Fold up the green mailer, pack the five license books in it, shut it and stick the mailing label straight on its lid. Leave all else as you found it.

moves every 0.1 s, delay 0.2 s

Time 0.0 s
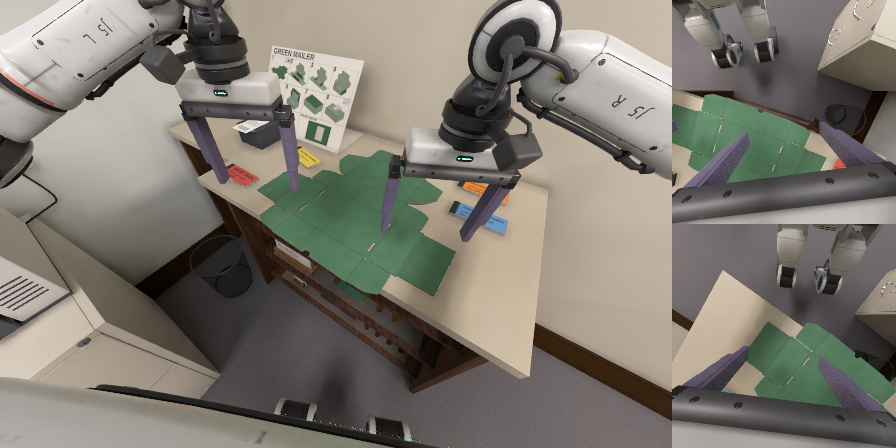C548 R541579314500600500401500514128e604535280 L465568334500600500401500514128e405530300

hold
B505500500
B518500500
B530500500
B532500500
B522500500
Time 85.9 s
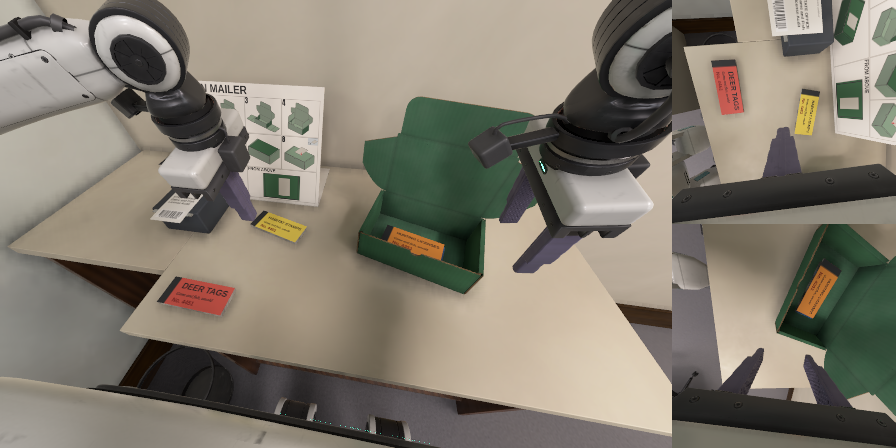C548 R571571301528595513514483597074e620511257 L460579323502599517514483598000e391528291

B500500455
B500500461
B500500467
R500500501 B500500473
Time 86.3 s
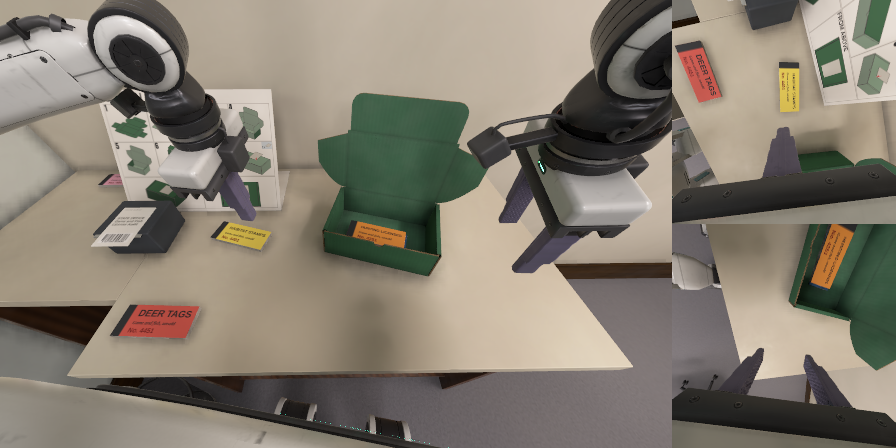C548 R571571301528595513514483597074e620511258 L460579323502599517514483598000e390528290

B500500480
L499500500 B500500487
R499500500 B500500493
hold
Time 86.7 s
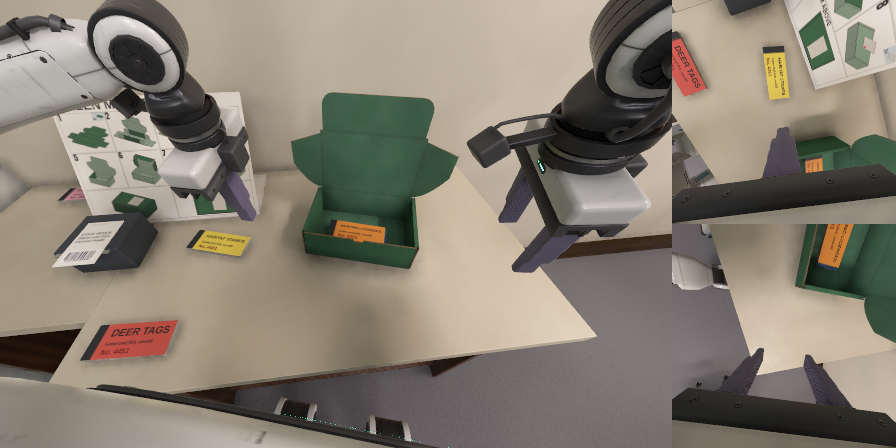C548 R571571302528595513514483597074e619511259 L460579323502599517514483598000e389528289

hold
L497502501499500500529
L479510505497500500500
L460518510494501501540
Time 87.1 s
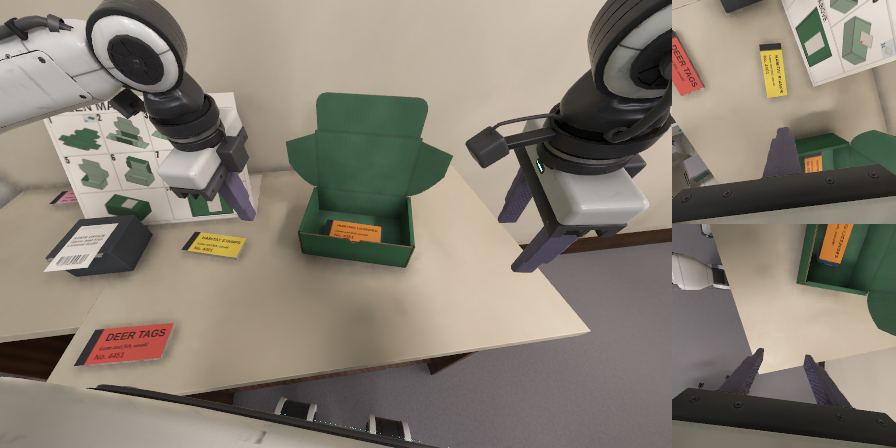C548 R571571302528595513514483597074e619510260 L460579323502599517514483598000e389528288

L452522512493501501540
L451522513493501501540
L452522513493501501540
L455520511494501501540
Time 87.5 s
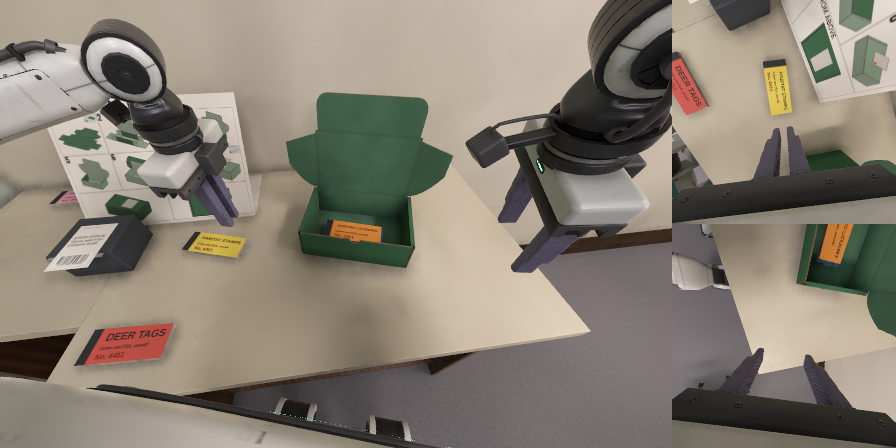C548 R571571302528595513514483597074e619510260 L443587327501600508515492599034e380534279

L472512506496500501523
L491504502499500501500
hold
hold
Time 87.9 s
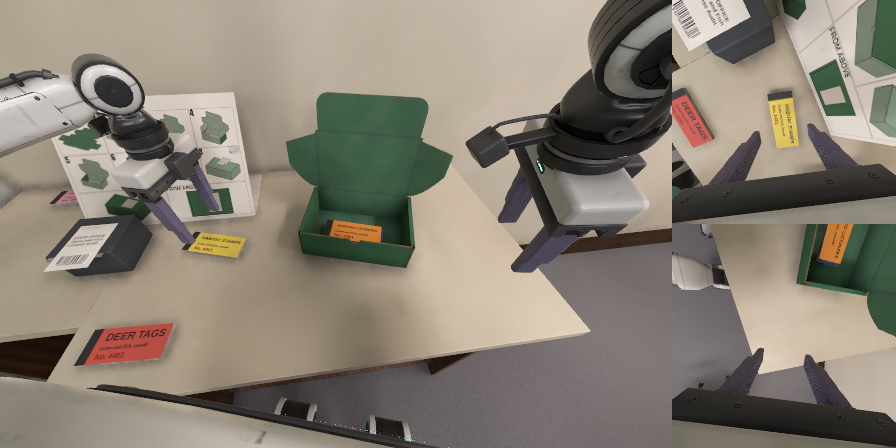C548 R571571302528595513514483597074e619510260 L427594330501600499516501599086e377536275

hold
hold
L501499501
hold
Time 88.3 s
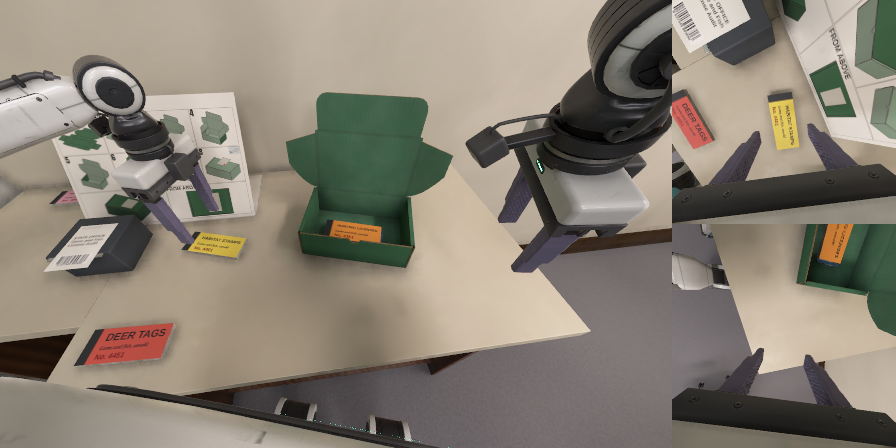C548 R571571302528595513514483597074e619510260 L428594330500600500516500599086e377536275

hold
hold
L501525500500500500495e499503498
L501548499
L500547499
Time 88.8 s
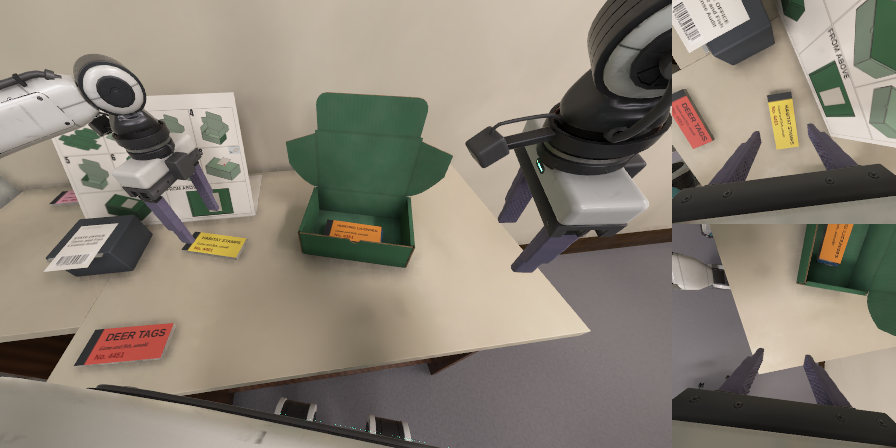C548 R571571302528595513514483597074e619511260 L428594331500600500516500599086e377536276

L500532499500500500504
L500516499
L500505500501500500465
hold
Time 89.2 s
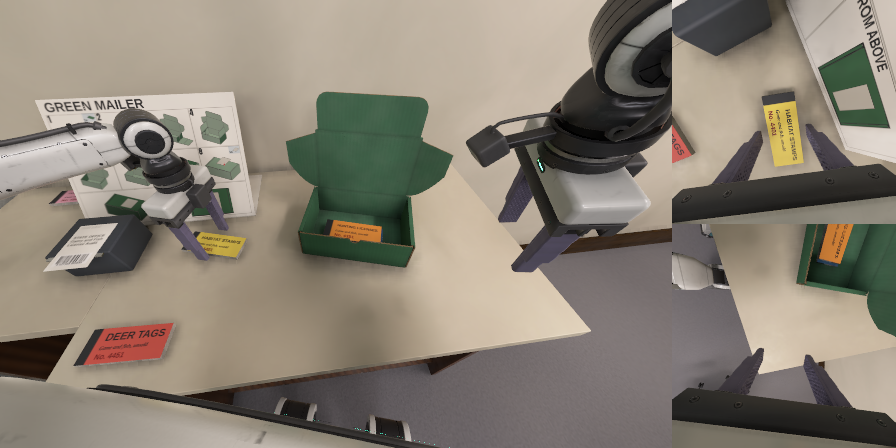C548 R571571302528595513514483597074e619510260 L428612330500600499516501599080e377540275

L500500500
hold
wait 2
L504477501
L511455502
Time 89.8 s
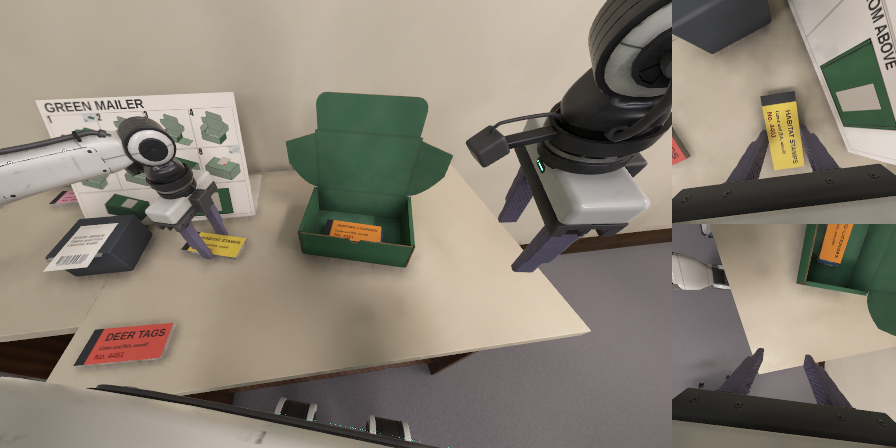C548 R571571302528595513514483597074e619510260 L428613330500600500516500599057e377540275

L528456504
Re500499500 L543470507499500500500e525487530
L550478509
L552481509
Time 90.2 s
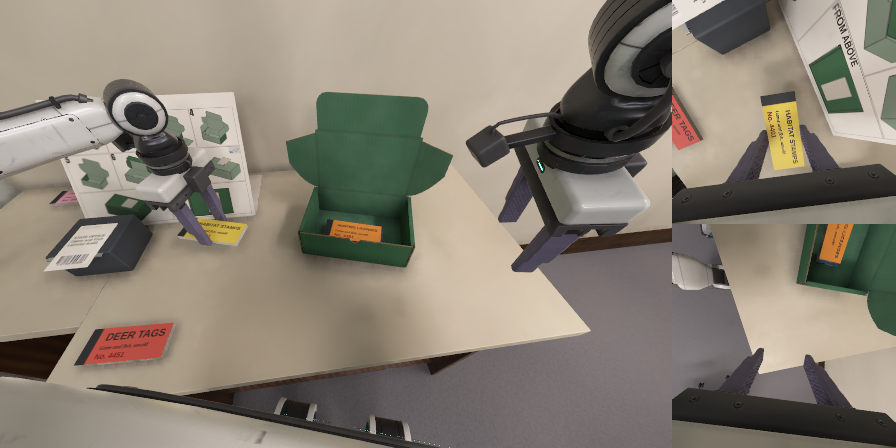C548 R571571302528595513514483597074e619510260 L437597332500600501516499599057e383535283

L554484507
L555487506
L556490505e541492525
L556493503e543492522
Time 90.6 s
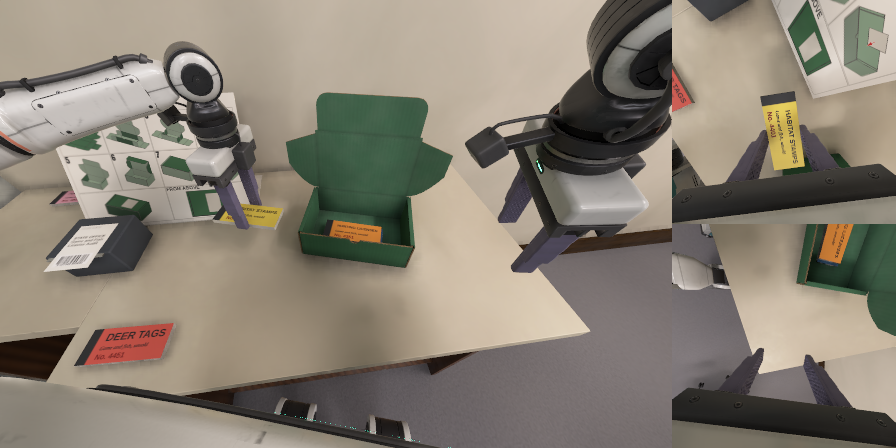C548 R571571302528595513514483597074e619510260 L460590336500600500516501599057e400532297

L556496502e545494519
L556498501e547495516
L557498501
L556499501
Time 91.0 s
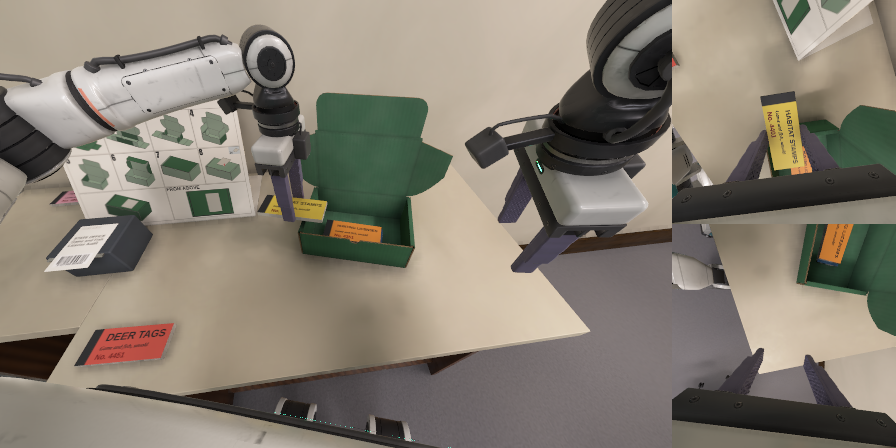C548 R571571302528595513514483597074e619510260 L485587337500600499516501599057e421529306

L554506501
L549515501
L531532501e526512501
L511547500
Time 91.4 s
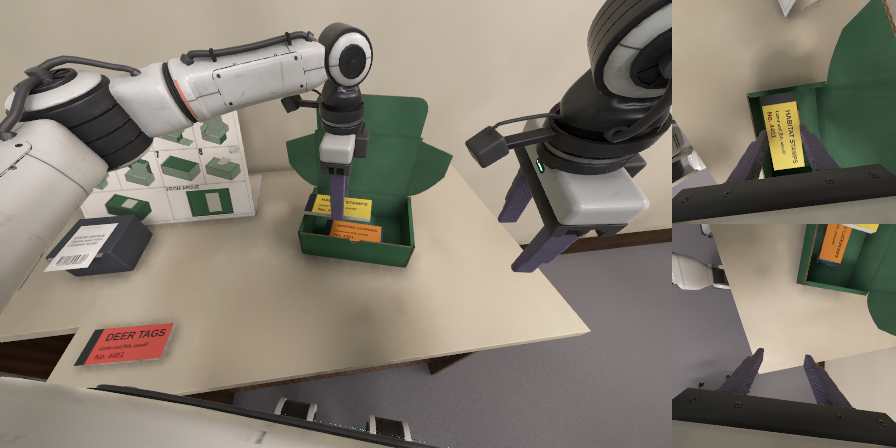C548 R571571302528595513514483597074e619510260 L509588337500600499516501599057e443530309

L501542500
L499528501
L500513501
hold
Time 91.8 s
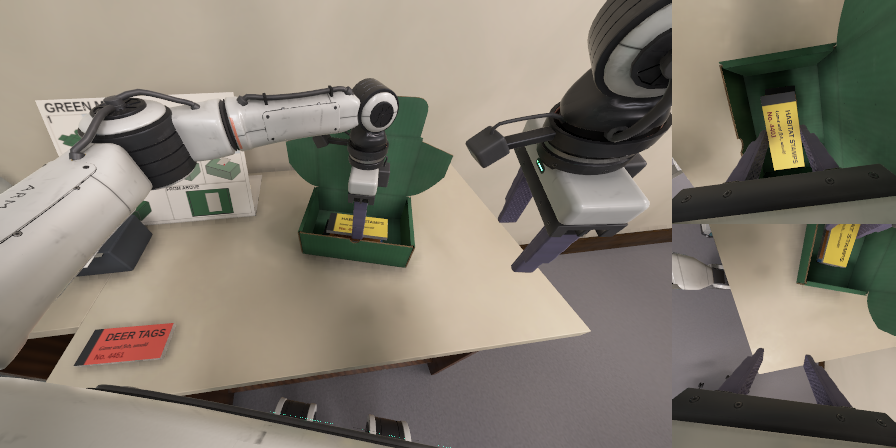C548 R571571302528595513514483597074e619510260 L515605337500600500516500599057e445538310

L500500500
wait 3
L499500500
L499501500
hold
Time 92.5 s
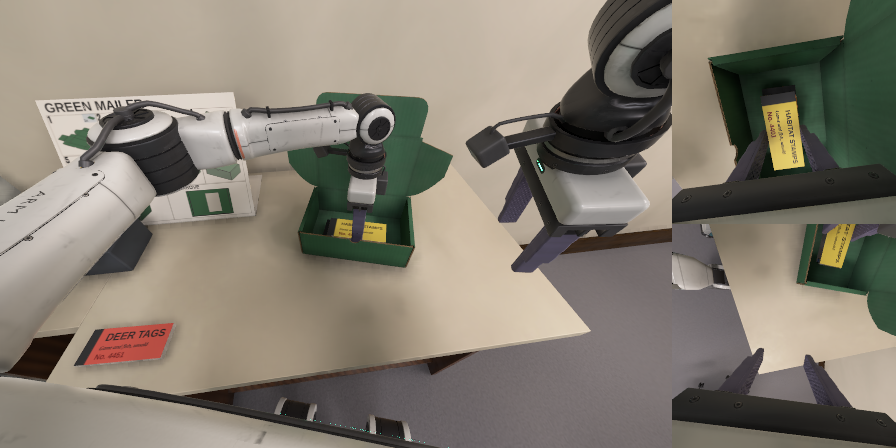C548 R571571302528595513514483597074e619510260 L515607338500600500516500599057e445538310

hold
L500501500500500500517
hold
hold
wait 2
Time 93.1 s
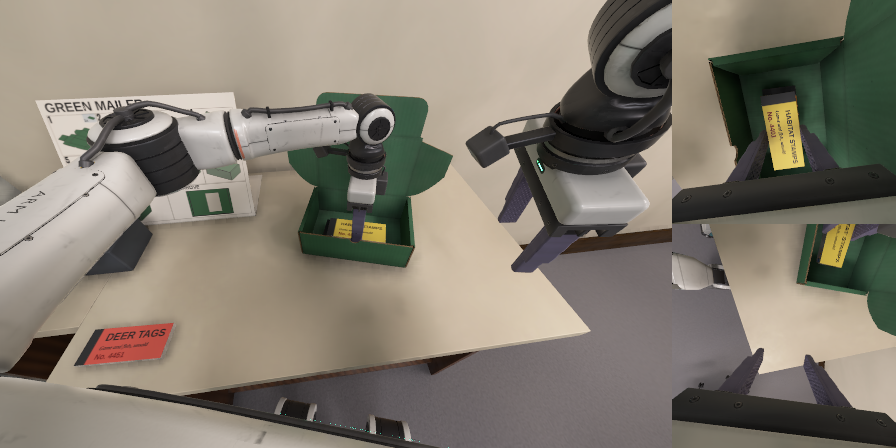C548 R571571302528595513514483597074e619510260 L515607338500600500516500599065e445538310

hold
L500486500
L500462500
L494449496
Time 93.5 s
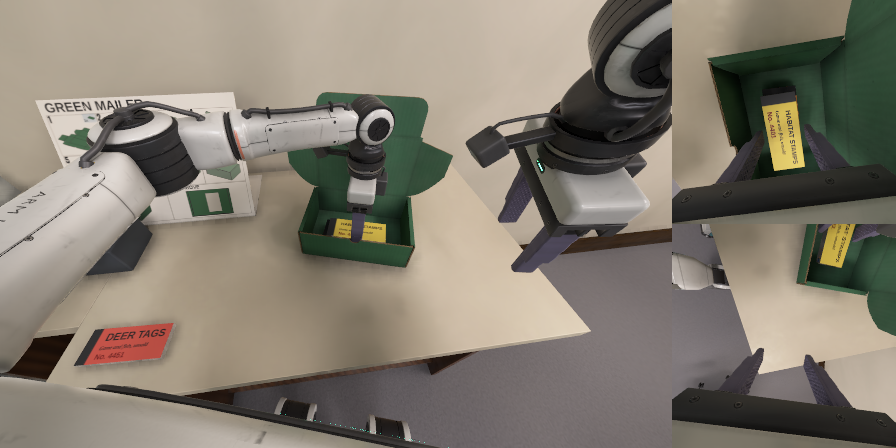C548 R571571302528595513514483597074e619510260 L515605338500600500516500599074e445537310

L483453491e481475498
L469468485e466481497
L457486478
L450499474
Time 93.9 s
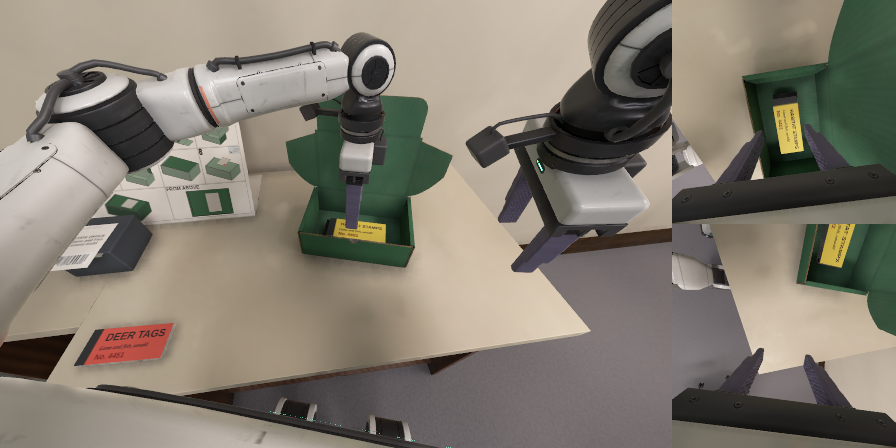C548 R571571302528595513514483597074e619510260 L507586334500600501516499599074e436527309

L448503473
L448503473
L447503473
L447503472e449502474
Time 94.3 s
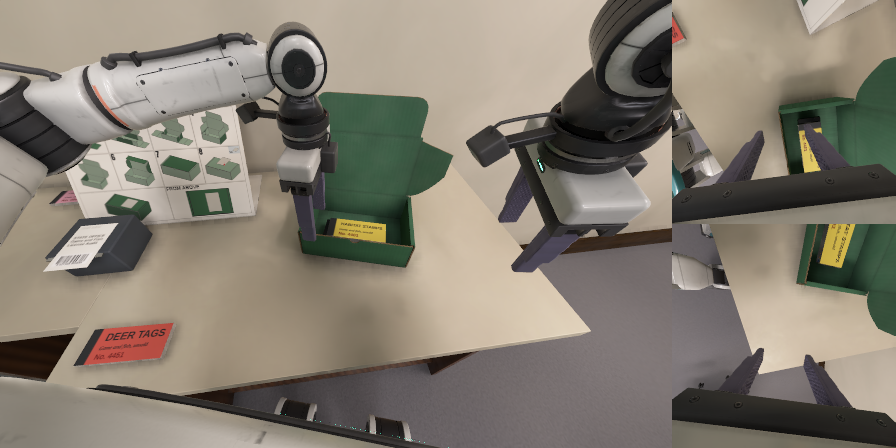C548 R571571302528595513514483597074e619510260 L485586322500600501516499599074e413529304

L448503472499499500500
L449503471499498499505
L450504470498497498500
L451505470498496496500
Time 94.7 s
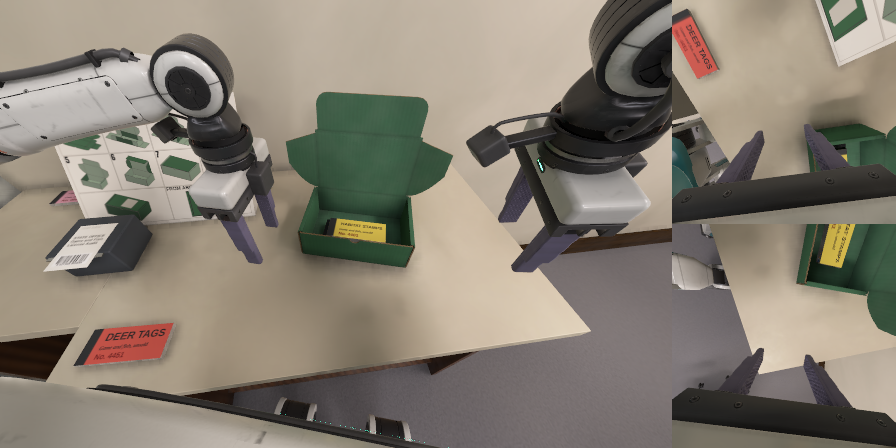C548 R571571302528595513514483597074e619510260 L462586310502600501514498599074e390531289

L452506469499495495500
L452507468499494495507
L453506468499493494500
L453506468498493493500
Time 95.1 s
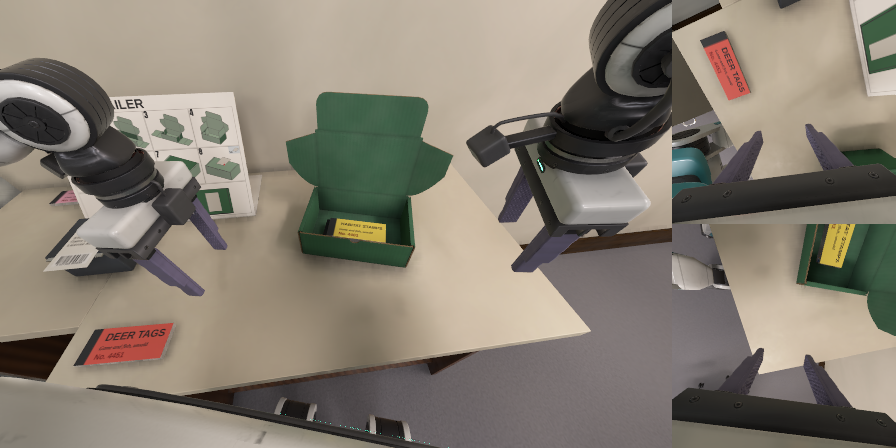C548 R571571302528595513514483597074e619510260 L441589296509600501507498600081e370535261

L453506468499493494500
L453506469499493494505e504510411
L454506468499493494500e514513420
L464505476499495495500
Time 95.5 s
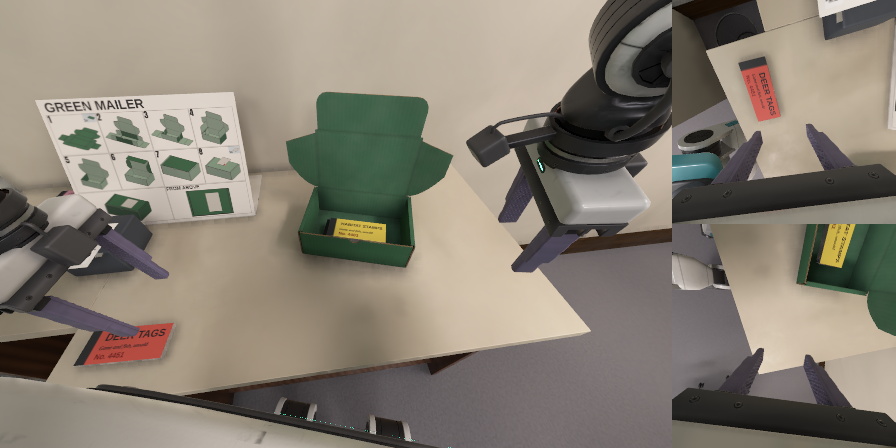C548 R571571302528595513514483597074e619510260 L420591282520598502496499600086e365539220

L483502488499497498500
L496501497
hold
hold
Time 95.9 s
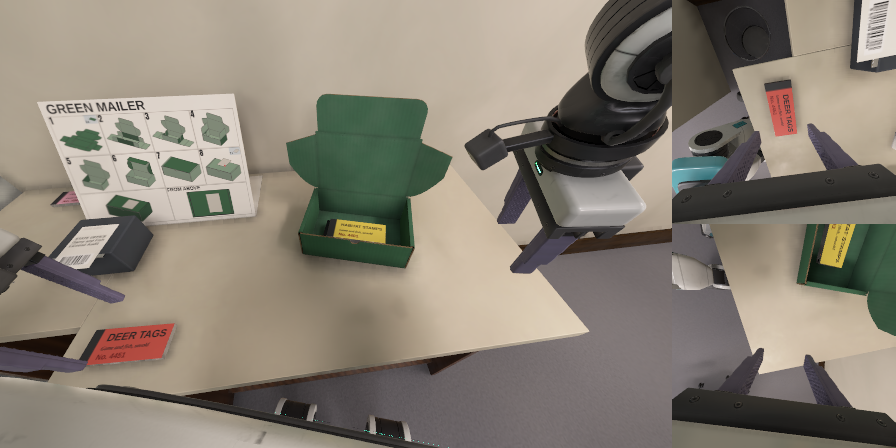C548 R571572302528595513514483597074e619511260 L411593275525597503491500600086e370542204

L498525499500500501495
L497548498500499500494
L498546497e503498491
L499532498500499500504e501501497
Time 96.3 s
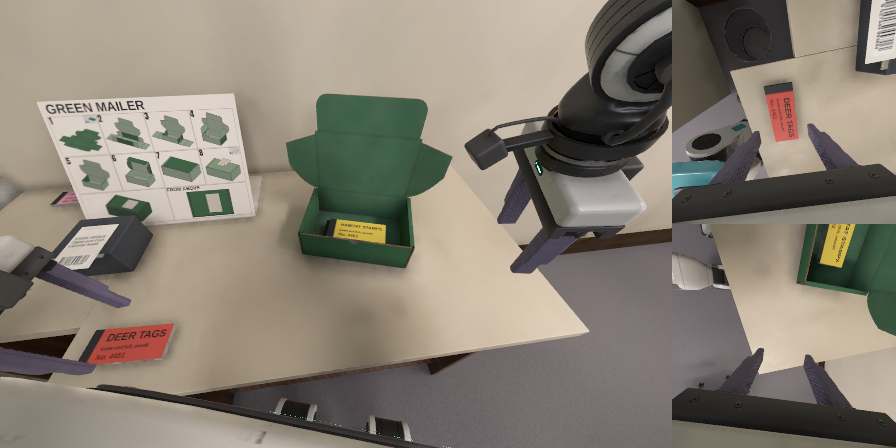C548 R571572302528595513514483597074e619511260 L411604275525597502490500600086e370541202

L500516499
L499505500501500501465
hold
hold
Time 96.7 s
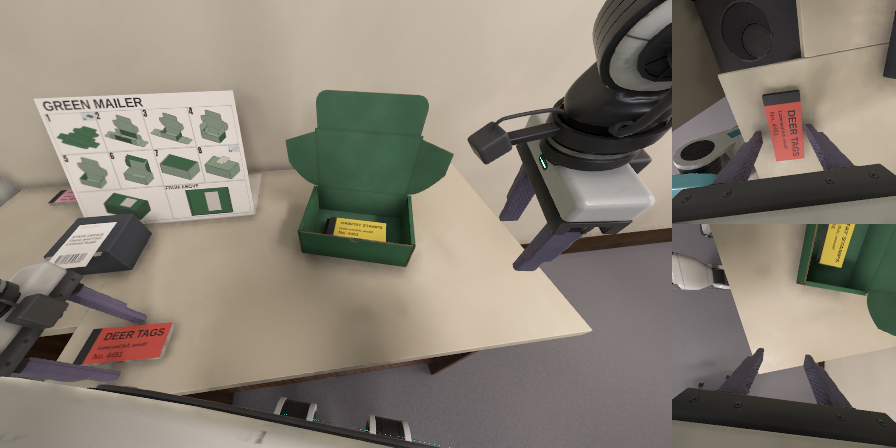C548 R571570302528595513514483597074e619510260 L410611274524597502489500599080e371540201

hold
hold
hold
hold
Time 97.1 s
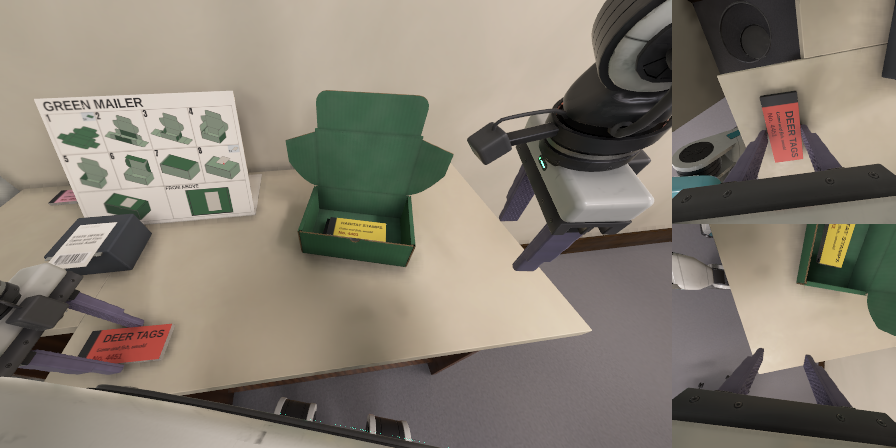C548 R571570302528595513514483597074e619510260 L410611274524597503489500599057e371540201

hold
L505476504500501500500
L513455509500502500500
L527461518499504500500
L540476527499506499500
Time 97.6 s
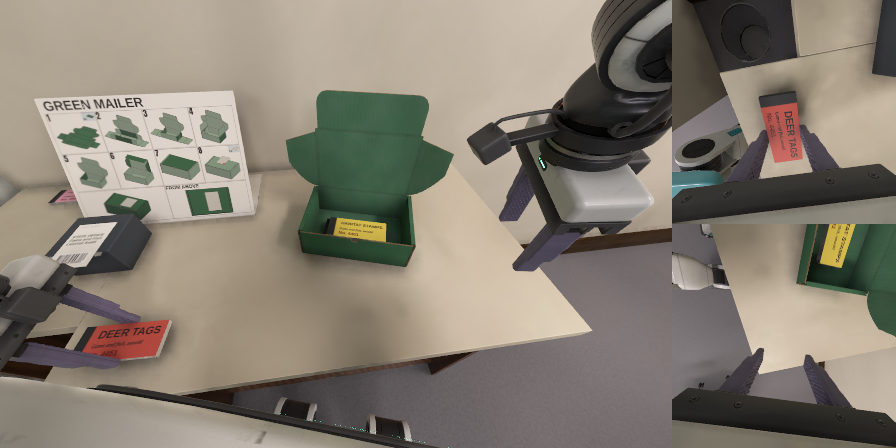C548 R571570302528595513514483597074e619510260 L413601276524597503491499600057e370539204

L547484532500508499500
L549486532500508499500
L549487532500507499500
L549487533501507500500e515492575
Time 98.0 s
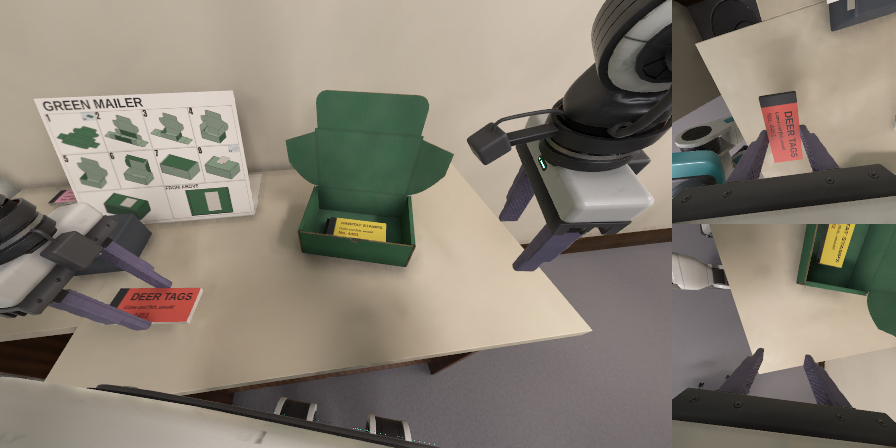C548 R571570302528595513514483597074e619510260 L432593289524597499502501600057e364537236

L549488533501507500500e522488571
L549489532501506499500e528487564
L550491531501505499500
L551493530501504499500
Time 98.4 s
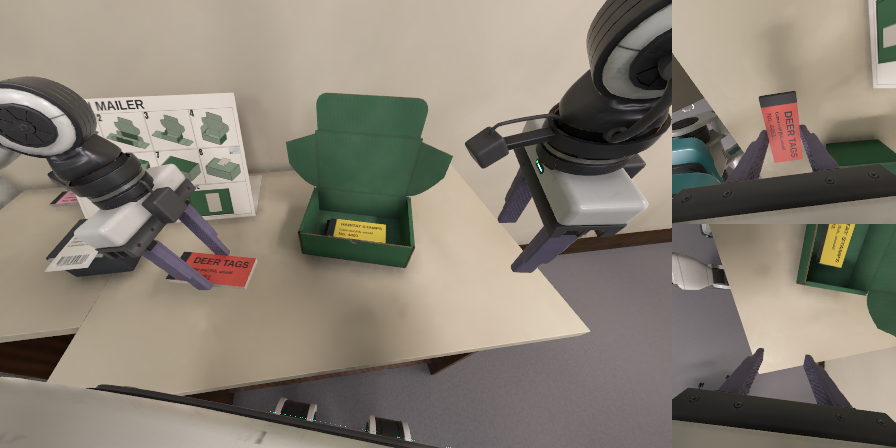C548 R571571302528595513514483597074e619510260 L453589304523597496512501599057e373534268

L552495529
L553497528
L553498528
L553499528
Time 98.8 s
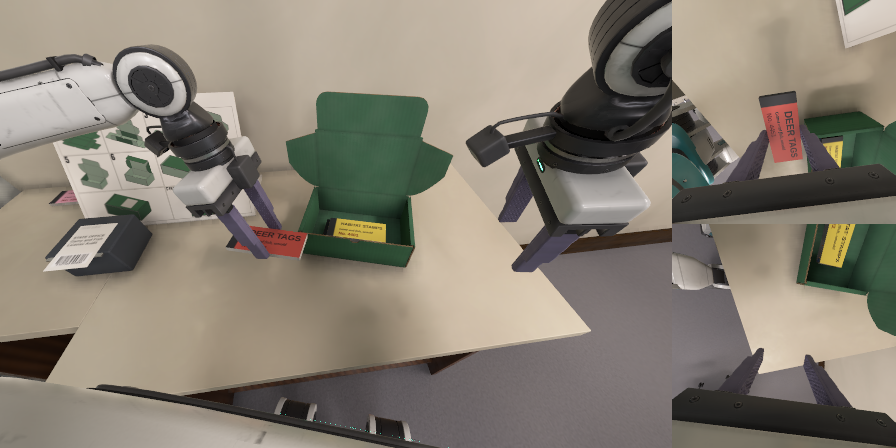C548 R571571302528595513514483597074e619510260 L476586316523597495516501599057e392531291

L553499528e550495528
L553499528e551494523
L552500529e553497519
L549505527e550502514
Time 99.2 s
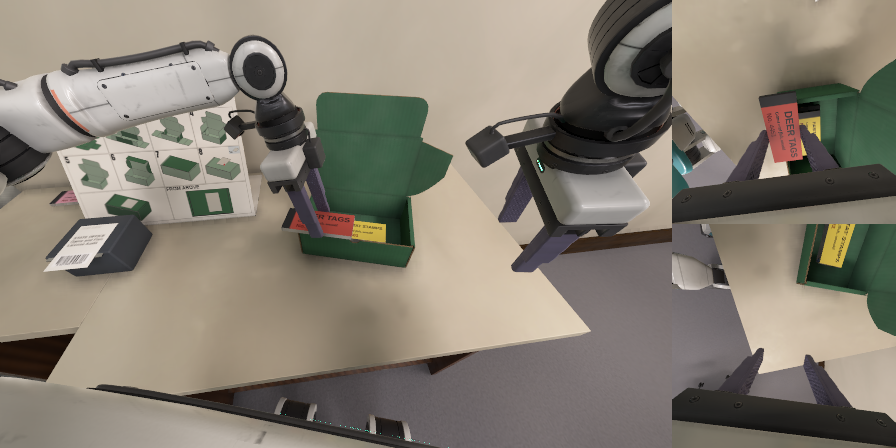C548 R571571302528595513514483597074e619510260 L500586328523597495516501599057e415529304

L535524520e536511509
L519542512e519519505
L507542506501500499500e505521502
L501530503e498516500
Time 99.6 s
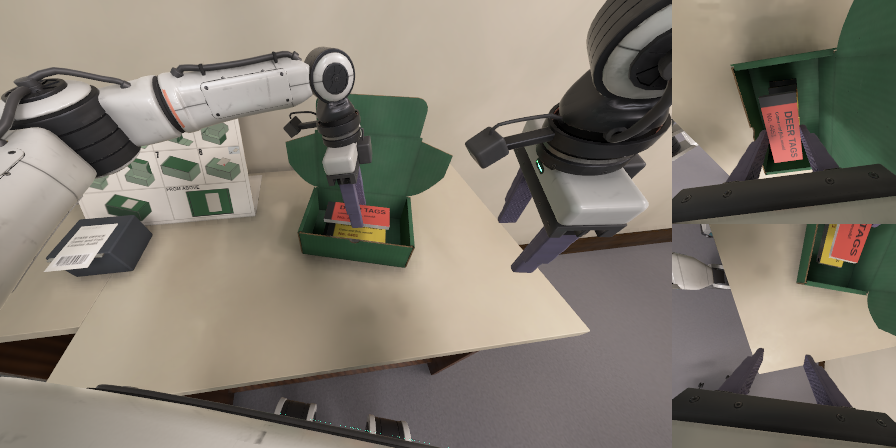C548 R570571302528595513514483597074e619510260 L516596337523597496515501599057e431533309

L498516501e496507499
hold
hold
hold
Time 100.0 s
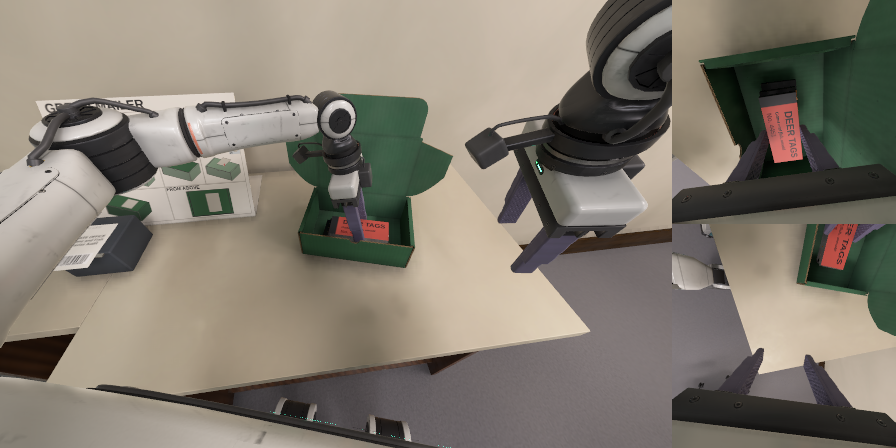C548 R571571302528595513514483597074e619510260 L516604337524597496516500599057e431537309

L500501500500500500517
hold
L500500500
hold
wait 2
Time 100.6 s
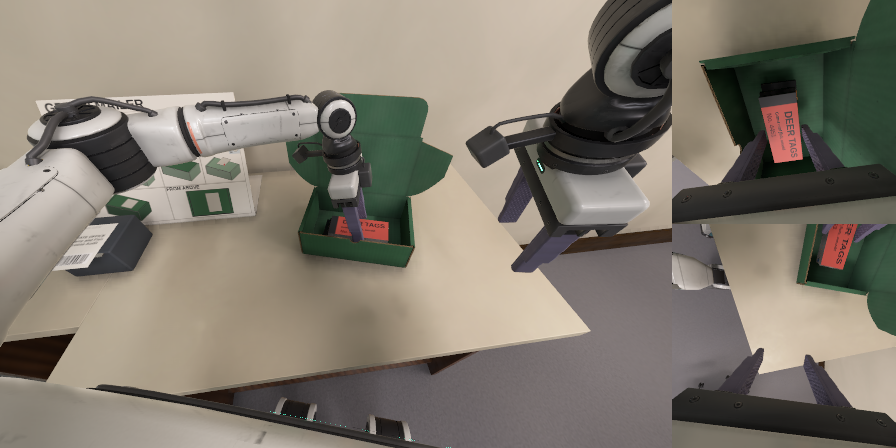C548 R571571302528595513514483597074e619510260 L516604337524597496516500599074e431537309

L500496500
L499475500
L495454500500500500492
L478456497502499501500
L460471494503498501482e461482490
